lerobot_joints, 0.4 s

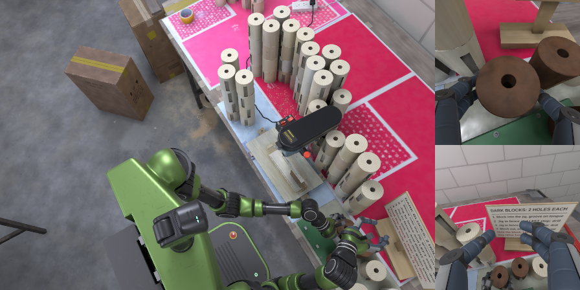R joints 12 10 141 42 -87 87, 587 -249 1148, 89 -15 -42, -17 -99 0, 40, tips 0 -29 145, 12 28 146, -12 28 146. L joints -35 16 79 42 -54 70, 593 -184 805, 64 -29 -71, -42 -91 -1, 74, tips 0 46 145, 12 -46 147, -12 -45 146. Torso joints 582. Base. Camera 153 -191 2319, 10 41 -91, 86 -49 -13
{"right_j1.pos": 12.0, "right_j2.pos": 9.7, "right_j3.pos": 141.4, "right_j4.pos": 42.1, "right_j5.pos": -87.4, "right_j6.pos": 86.6, "right_grip.pos": 32, "right_thumb_x.pos": 0.0, "right_thumb_y.pos": -29.1, "right_thumb_z.pos": 145.3, "right_index_x.pos": 11.5, "right_index_y.pos": 27.5, "right_index_z.pos": 146.1, "right_middle_x.pos": -11.5, "right_middle_y.pos": 27.9, "right_middle_z.pos": 146.4, "left_j1.pos": -34.6, "left_j2.pos": 15.9, "left_j3.pos": 78.9, "left_j4.pos": 42.1, "left_j5.pos": -53.7, "left_j6.pos": 69.7, "left_grip.pos": 59, "left_thumb_x.pos": 0.0, "left_thumb_y.pos": 45.9, "left_thumb_z.pos": 145.0, "left_index_x.pos": 11.5, "left_index_y.pos": -46.0, "left_index_z.pos": 146.6, "left_middle_x.pos": -11.5, "left_middle_y.pos": -45.2, "left_middle_z.pos": 146.3, "t1.pos": 582.3, "forward.pos": 0.0, "left.pos": 0.0, "turn_left.pos": 0.0}

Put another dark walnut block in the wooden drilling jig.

{"right_j1.pos": 12.0, "right_j2.pos": 9.7, "right_j3.pos": 141.5, "right_j4.pos": 42.1, "right_j5.pos": -87.5, "right_j6.pos": 86.6, "right_grip.pos": 32, "right_thumb_x.pos": 0.0, "right_thumb_y.pos": -29.1, "right_thumb_z.pos": 145.1, "right_index_x.pos": 11.5, "right_index_y.pos": 27.4, "right_index_z.pos": 146.1, "right_middle_x.pos": -11.5, "right_middle_y.pos": 27.7, "right_middle_z.pos": 146.4, "left_j1.pos": -33.5, "left_j2.pos": 13.1, "left_j3.pos": 87.6, "left_j4.pos": 41.7, "left_j5.pos": -57.3, "left_j6.pos": 77.1, "left_grip.pos": 47, "left_thumb_x.pos": 0.0, "left_thumb_y.pos": 12.8, "left_thumb_z.pos": 138.3, "left_index_x.pos": 11.5, "left_index_y.pos": -19.9, "left_index_z.pos": 142.6, "left_middle_x.pos": -11.5, "left_middle_y.pos": -18.1, "left_middle_z.pos": 142.4, "t1.pos": 582.4, "forward.pos": 0.0, "left.pos": -0.1, "turn_left.pos": 0.0}
